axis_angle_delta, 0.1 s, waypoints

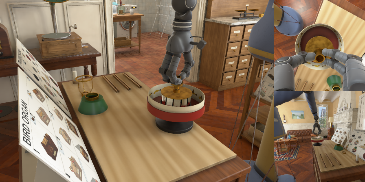R 686 71 186, 0 0 -100, 90 44 0, 16, tips 0 -21 158, 15 17 160, -15 19 161. Camera 1069 731 493, -30 -86 -42, -94 33 0

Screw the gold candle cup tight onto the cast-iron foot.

position: 0.0 -0.1 0.0; rotation: 0.06 0.11 0.99 1.1; gripper: 2.3; thumb: 0.0 -0.4 0.0; index: 0.0 0.4 0.0; middle: 0.0 0.4 0.0
